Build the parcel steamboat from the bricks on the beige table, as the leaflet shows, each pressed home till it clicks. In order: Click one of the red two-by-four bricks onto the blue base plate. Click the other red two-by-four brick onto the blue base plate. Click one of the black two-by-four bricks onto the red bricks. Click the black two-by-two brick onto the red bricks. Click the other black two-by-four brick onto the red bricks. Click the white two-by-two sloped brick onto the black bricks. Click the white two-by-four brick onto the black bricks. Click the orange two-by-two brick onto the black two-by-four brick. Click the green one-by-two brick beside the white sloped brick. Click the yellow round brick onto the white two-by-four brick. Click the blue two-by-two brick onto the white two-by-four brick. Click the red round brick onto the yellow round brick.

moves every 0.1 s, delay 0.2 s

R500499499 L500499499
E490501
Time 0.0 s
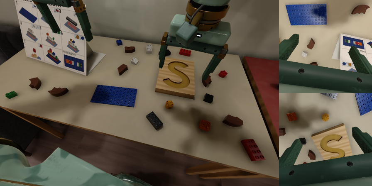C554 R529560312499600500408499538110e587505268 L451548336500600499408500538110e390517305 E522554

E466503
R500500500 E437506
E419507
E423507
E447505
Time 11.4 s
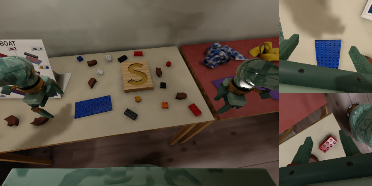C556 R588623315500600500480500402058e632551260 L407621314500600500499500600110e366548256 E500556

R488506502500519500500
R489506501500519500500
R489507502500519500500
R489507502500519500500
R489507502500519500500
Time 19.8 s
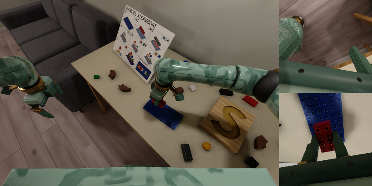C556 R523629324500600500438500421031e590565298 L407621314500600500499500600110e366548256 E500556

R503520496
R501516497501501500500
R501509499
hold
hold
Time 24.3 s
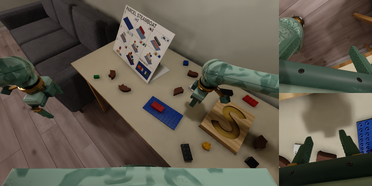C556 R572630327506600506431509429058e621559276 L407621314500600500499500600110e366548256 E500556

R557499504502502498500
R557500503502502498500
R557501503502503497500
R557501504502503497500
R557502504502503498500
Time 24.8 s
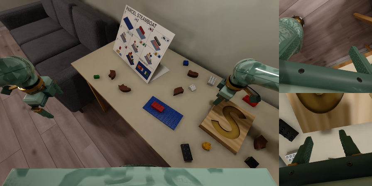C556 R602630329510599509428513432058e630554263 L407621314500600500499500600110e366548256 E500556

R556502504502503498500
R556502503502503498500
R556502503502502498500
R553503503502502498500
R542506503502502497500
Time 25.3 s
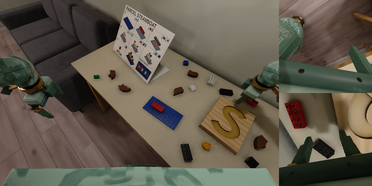C556 R632631331514598511425518436058e633552257 L407621314500600500499500600110e366548256 E500556

R529508502502502497500
R514506501
R504502501
hold
hold
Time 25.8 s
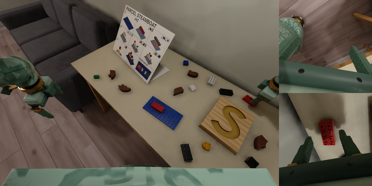C556 R652635332517598514424522439058e632554258 L407621314500600500499500600110e366548256 E500556

hold
hold
R488496495498501502500
R476492491496502505500
R466489487496504506500
R460489485496505507500
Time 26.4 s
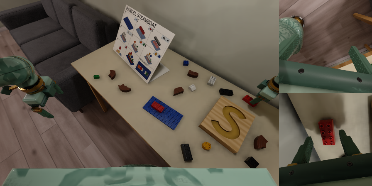C556 R650634332517598513423521440058e632553258 L407621314500600500499500600110e366548256 E500556

R456490484495505507500
R455491484495505507500
R457493485495505507500
R462495486496504507500e501495500
R476497491497503504500
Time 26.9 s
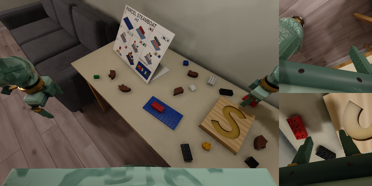C556 R630629324506600504417508445058e634550254 L407621314500600500499500600110e366548256 E500556

hold
R498500499499500501500
hold
hold
B500500501
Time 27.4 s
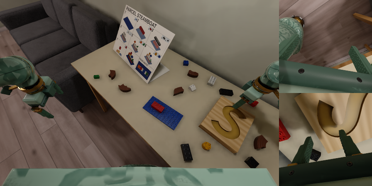C556 R619628321501600500415500448058e634549254 L407621314500600500499500600110e366548256 E500556

B496497511
B489491528
B482485544
B477481556
B476480561
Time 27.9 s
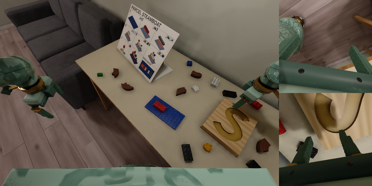C556 R619628320500600500415500448058e635549252 L407621314500600500499500600110e366548259 E500556

B478481557
B482485546
B488491529
hold
hold
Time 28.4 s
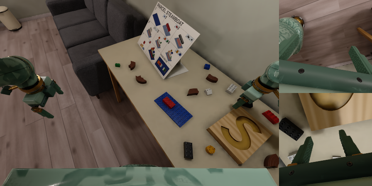C556 R619628321500600500415500448058e634549253 L407621314500600500499500600110e366548259 E500556

hold
hold
hold
hold
hold
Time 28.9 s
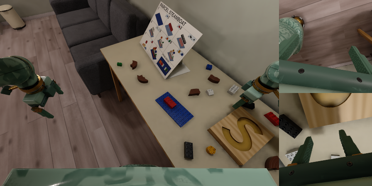C556 R619628321500600500415500448058e634549254 L407621314500600500499500600110e366548256 E500556

R516499496501502498500
R533499492503504496500
R546500488503505495500
R552502486503505495500
R555504486503506494500
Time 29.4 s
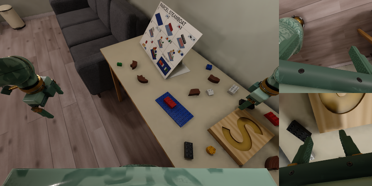C556 R628627319504600502413505451058e635547251 L407621314500600500499500600110e366548256 E500556

R555506486503506494500
R554508486503506494500
R551509487503505494500
R540511490503504494500
R528512493502503494500
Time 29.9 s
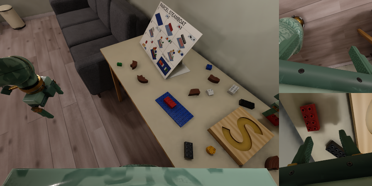C556 R657631312514599506409516461058e637545244 L407621314500600500499500600110e366548256 E500556

R514508496
hold
hold
hold
hold
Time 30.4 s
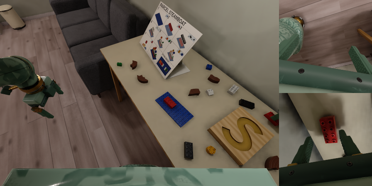C556 R667635309521598508409522465058e637546244 L407621314500600500499500600110e366548256 E500556

R500508500
R500516499
R500518499
R500514499
R500507499
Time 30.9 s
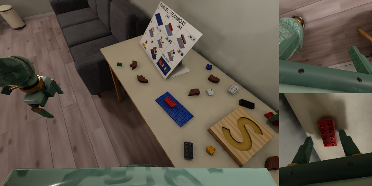C556 R667639309521598508409522465058e637548245 L407621314500600500499500600110e366548256 E500556

hold
hold
R499500500500500500460
R500500500500500500460
R500500500500500500460
R500500499500500500490
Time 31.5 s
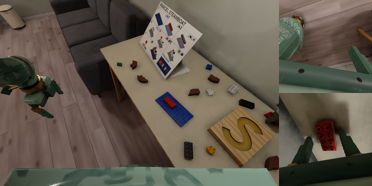C556 R667642309521598508409522465053e636549247 L407621314500600500499500600110e366548256 E500556

R500500499500500500490
R500500500500500500490
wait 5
R498485500
R494471500
R479468501500499500500
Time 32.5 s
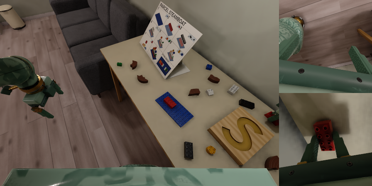C556 R667642309521598508409522465032e636549247 L407621314500600500499500600110e366548256 E500556

R462475503500498500500
R451485504500497500500
R447492504500497501500
R446496504500497501500
R446497504500496501500
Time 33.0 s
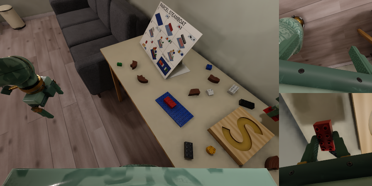C556 R653630310521597509410523463032e638543241 L407621314500600500499500600110e366548256 E500556

R446497504500496501500
R446498504500497500500
R446498504499497500500e496509518
R446499504499496501500
R446499504500496501500
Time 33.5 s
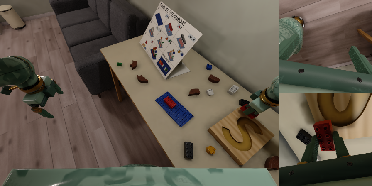C556 R625628312520597510412523457032e637545244 L407621314500600500499500600110e366548256 E500556

R446501503500496500500
R446501504500497500500
R446501504500497500500
R446502504500496501500
R446503504500496501500e478516535
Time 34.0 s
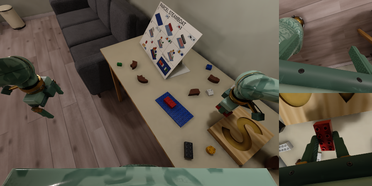C556 R596628314519598511415522452032e633553257 L407621314500600500499500600110e366548257 E500556

R446503504500497500500
R447503504500497500500
R448503504500496501500
R451504503500496501500
R461507502
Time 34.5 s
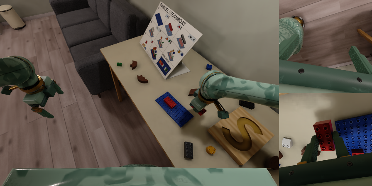C556 R568629316518598512418522447032e620562275 L407621314500600500499500600110e366548256 E500556

R473508501500498500500
R487505501
R496502500
hold
hold
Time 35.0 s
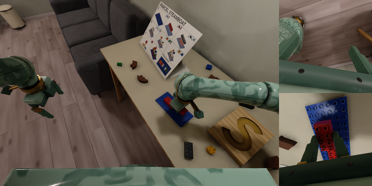C556 R550633317518598512421521443032e607568286 L407621314500600500499500600110e366548256 E500556

hold
hold
R501502498
R502506497500501500500
R501509497
R500510499
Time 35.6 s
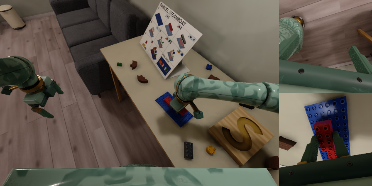C556 R550633317517598512421521443032e608568286 L407621314500600500499500600110e366548256 E500556

R499509500
R499508501
R500505501
R500502500
hold
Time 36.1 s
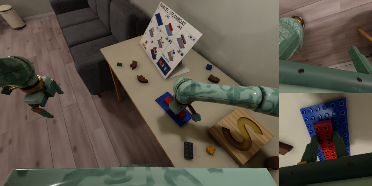C556 R550639317518598512420521443032e607571285 L407621314500600500499500600110e366548256 E500556

hold
R500500500
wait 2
R499500500
R499502500
R500503500
R500504500
R500505500
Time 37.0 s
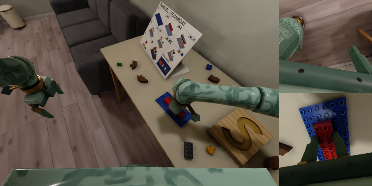C556 R550639317517598512420521443032e606571285 L407621314500600500499500600110e366548256 E500556

R500507500500500500500
R500510499
R501511499
hold
hold
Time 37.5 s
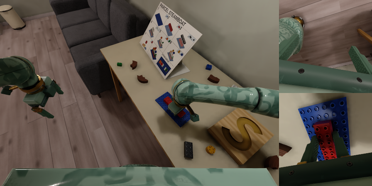C556 R550641318518598513421522443032e606572285 L407621314500600500499500600110e366549257 E500556

R501504499
R501501499499500500526
hold
R500501499
R501502499500500500500
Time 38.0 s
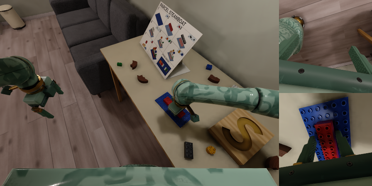C556 R549640317518598512421522443058e606572285 L407621314500600500499500600110e366548256 E500556

R502500499
R505490500499499501500
R512479501499498502500
R528479503498495502500
R543487504498493502500
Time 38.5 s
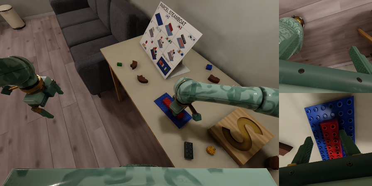C556 R551637317516598511421520442058e607571284 L407621314500600500499500600110e366548256 E500556

R550492506498492502500
R551494506498491502500
R552496506498491502500
R552497505498491502500
R552497505498491502500
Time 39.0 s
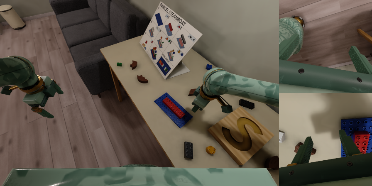C556 R574631320511599510429515431058e622562272 L407621314500600500499500600110e366548256 E500556

R551498506498491502500
R552500506497491501500
R552501506497491501500
R552501505498491502500
R552501505498491502500
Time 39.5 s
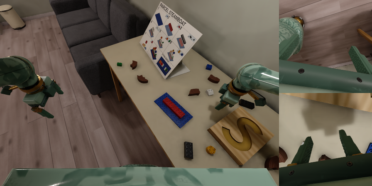C556 R602631323506600507441509420058e631554260 L407621314500600500499500600110e366548256 E500556

R551503505498491501500
R551504506498491501500
R550504505498491501500
R547504505497492501500
R537506503497494501500
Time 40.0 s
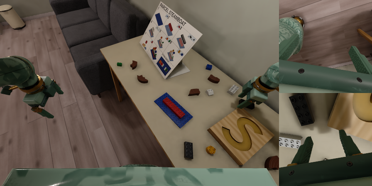C556 R629632327501600504455504411058e633553256 L407621314500600500499500600110e366548256 E500556

R525509502498495500500
R512506501
R504502500
R500500500
R499500500500500500500
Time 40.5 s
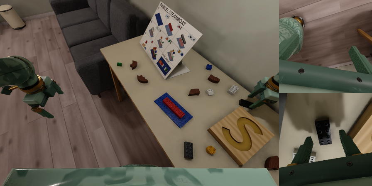C556 R643636328500600500463500407058e630556261 L407621314500600500499500600110e366548256 E500556

R499500500
hold
R500500500500501500500
R500505502500504500500
R500511505500507500500
R500516504500507500500
R500517502
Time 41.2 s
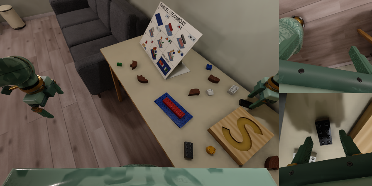C556 R643636329500600500460500408058e630557262 L407621314500600500499500600110e366548257 E500556

R500511500
hold
R500500499500500499500
R500500499500500499460
R500500499500500500460
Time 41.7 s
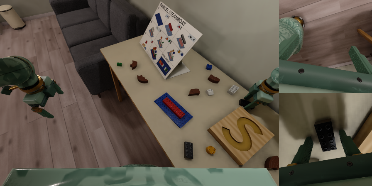C556 R643643330500600500455500411058e627560264 L407621314500600500499500600110e366548256 E500556

R501499500500500500460
R501499500500500500490
R500499500500500500490
R500500499500500500490
hold
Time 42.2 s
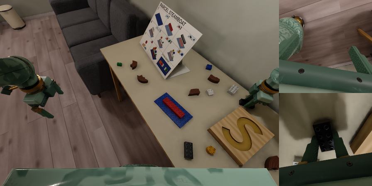C556 R643643330500600500455500411031e627560264 L407621314500600500499500600110e366548256 E500556

hold
R500499500
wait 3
R498485500
R494472499500501500500
R480469496500503500500
R463475493500506501500e510483487
R453484492500507501500e507487491
